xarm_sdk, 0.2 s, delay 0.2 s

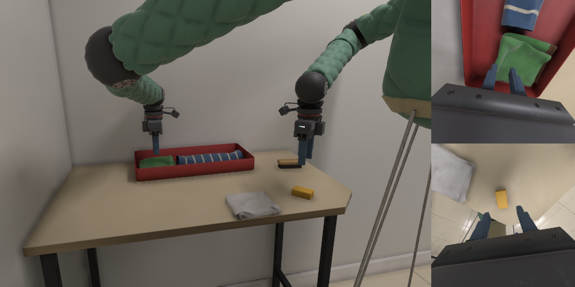R 426 -64 124, 0 0 -100, 29 -96 0, 56. L 934 158 73, -1 0 -100, -90 43 1, 26. Base. Camera -55 697 417, 73 -62 -28, -65 -76 0
right.set_servo_cartesian([425.9, -64.0, 124.0, 179.8, -0.1, 17.0])
right.set_gripper_position(432)
left.set_servo_cartesian([933.6, 157.5, 72.7, 179.5, 0.0, -115.2])
left.set_gripper_position(204)
base.move(0.0, 0.0, 0.0)

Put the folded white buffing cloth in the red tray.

right.set_servo_cartesian([425.9, -63.9, 124.1, 179.7, -0.1, 17.0])
left.set_servo_cartesian([917.7, 165.6, 95.1, 179.9, 0.0, -113.4])
left.set_gripper_position(235)
base.move(-0.1, 0.0, 0.0)
